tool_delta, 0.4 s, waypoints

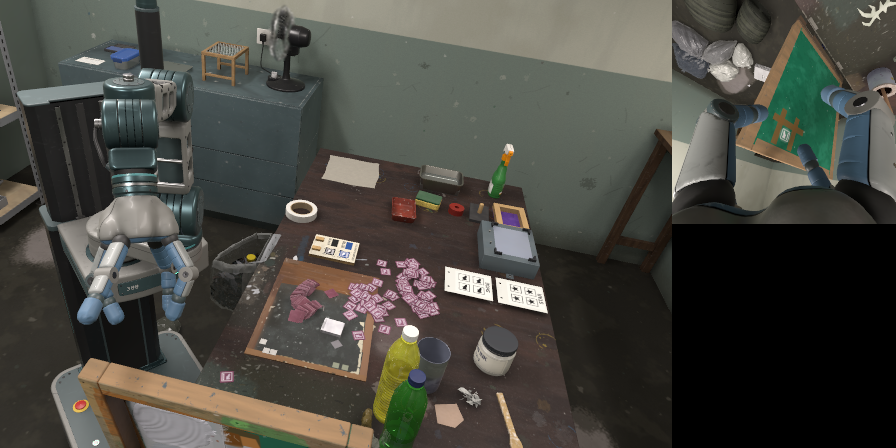R -208 524 502, 17 79 -59, 96 -26 -6, 63, tips 0 -41 158, 75 0 158, 0 41 157, -124 0 138. Camera 1006, 7 57 82, 99 -12 0

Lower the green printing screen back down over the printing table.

R411484525503504517501t500501500i500500500m500500500r500500500
